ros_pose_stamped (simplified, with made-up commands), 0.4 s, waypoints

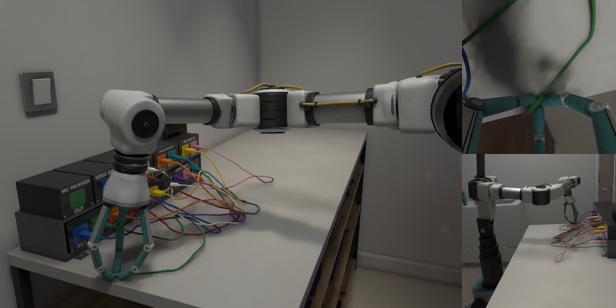R 628 65 12, 18 8 -98, -62 79 -5, 9, tips 0 -12 200, 7 6 198, -9 6 200. Base. Camera 199 549 393, 37 -89 -25, -93 -38 -1
pose: {position: {x: 0.6280, y: 0.0652, z: 0.0118}, orientation: {x: -0.327, y: 0.940, z: 0.007, w: 0.097}}
gripper: {position: 0.0090}
thumb: {thumb_x: 0.0000, thumb_y: -0.0123, thumb_z: 0.2000}
index: {index_x: 0.0071, index_y: 0.0062, index_z: 0.1981}
middle: {middle_x: -0.0093, middle_y: 0.0058, middle_z: 0.2004}
base: {forward: 0.0000, left: 0.0000, turn_left: 0.000}

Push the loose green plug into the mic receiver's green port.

pose: {position: {x: 0.6286, y: 0.0641, z: 0.0003}, orientation: {x: -0.326, y: 0.940, z: 0.006, w: 0.097}}
gripper: {position: 0.0000}
thumb: {thumb_x: 0.0000, thumb_y: 0.0000, thumb_z: 0.1958}
index: {index_x: -0.0034, index_y: -0.0022, index_z: 0.1942}
middle: {middle_x: 0.0065, middle_y: -0.0033, middle_z: 0.1934}
base: {forward: -0.0001, left: 0.0003, turn_left: 0.000}
